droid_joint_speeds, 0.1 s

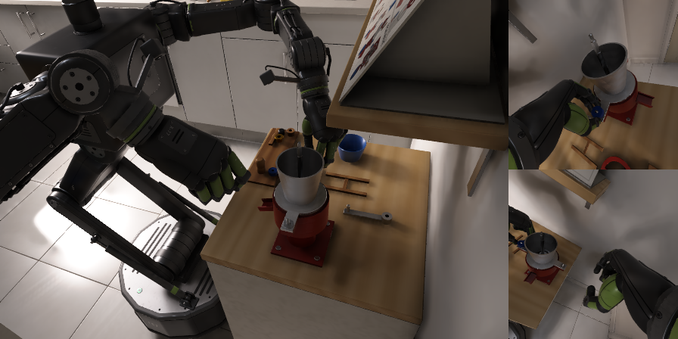R joints 100 69 -69 112 -95 84 -134, 466 -286 323, 0 18 -98, 100 0 0, 16, tips 17 25 106, 17 68 108, 6 44 74, -10 40 66, -22 39 60. L joints 92 23 -91 83 89 -52 22, 548 -28 171, -12 -13 -98, -73 68 0, 14, tips 12 -29 123, 25 -60 126, 7 -57 124, -10 -43 56, -22 -42 50. Torso joints 341. Base. Camera 687 -588 686, -34 66 -68, 92 37 -10

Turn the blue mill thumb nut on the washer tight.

[0.00, 0.00, 0.00, 0.00, 0.00, 0.00, 0.00, 0.83, 0.000, 0.000, 0.000, 0.000, 0.000, 0.000, 0.000, 0.000, 0.000, 0.000, 0.000, 0.000, 0.000, 0.000, 0.000, 0.00, 0.00, 0.00, 0.00, 0.00, 0.00, 0.00, 1.00, 0.000, 0.151, 0.068, 0.018, -0.091, 0.039, 0.003, -0.055, 0.027, 0.000, 0.000, 0.000, 0.000, 0.000, 0.000, 0.000, 0.000, 0.000, 0.00]
